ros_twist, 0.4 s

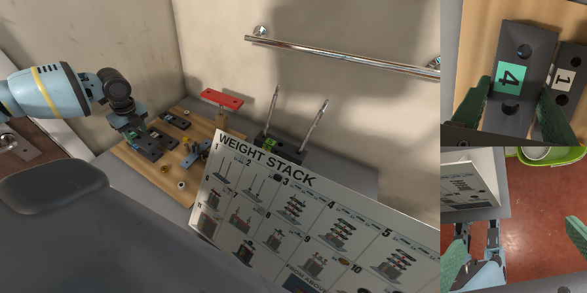R 280 -291 368, 0 0 -100, 0 -100 0, 110. L 428 508 81, 1 8 -100, 99 -14 0, 50. Base. Head 27 48. Camera 173 37 515, 60 30 -74, 45 -89 0

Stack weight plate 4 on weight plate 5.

right_twist: {linear: {x: 0.000, y: 0.000, z: 0.000}, angular: {x: 0.00, y: 0.00, z: 0.00}}
right_gripper: {position: 0.110}
left_twist: {linear: {x: 0.049, y: -0.149, z: 0.195}, angular: {x: 0.00, y: -0.01, z: -0.01}}
left_gripper: {position: 0.040}
cmd_vel: {linear: {x: 0.000, y: 0.000}, angular: {z: 0.000}}
head: {pan: 0.00, tilt: 0.00}
